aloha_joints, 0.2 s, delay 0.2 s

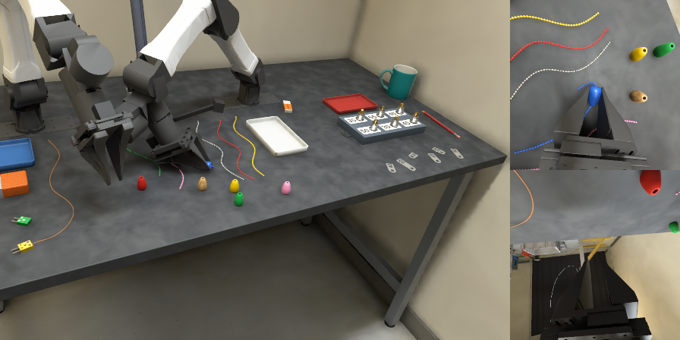R joints 17 -1 122 13 90 0, 442 -185 91, 68 20 -70, -28 96 0, 21. L joints 58 46 76 72 119 -63, 360 39 19, 30 44 -85, 82 -57 0, 19. Camera 1101 -306 582, -69 44 -57, 46 88 12
[1.014, 0.799, 1.323, 1.264, 2.076, -1.094, 0.25, 0.291, -0.020, 2.133, 0.235, 1.572, 0.007, 0.28]

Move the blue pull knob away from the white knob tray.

[0.996, 0.827, 1.290, 1.263, 2.079, -1.112, 0.24, 0.291, -0.020, 2.133, 0.235, 1.572, 0.007, 0.28]
